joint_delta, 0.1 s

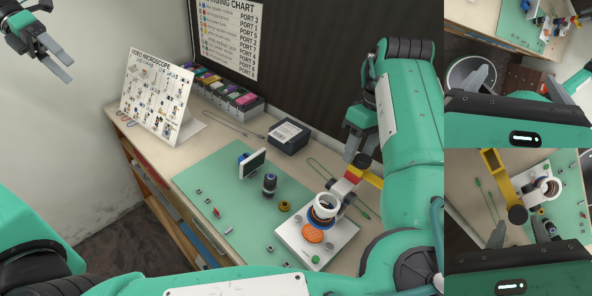R joints 123 58 -113 73 -76 104 139, 613 -524 268, -7 -3 -100, -81 59 4, 48. L joints 104 57 -57 122 -55 80 -110, 405 145 406, 13 -64 -76, -17 -77 62, 110. Torso joints 586. Camera 132 -470 651, 62 40 -68, 52 -85 -3

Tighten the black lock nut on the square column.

R504522508519494487460500 L501500500501500500501500
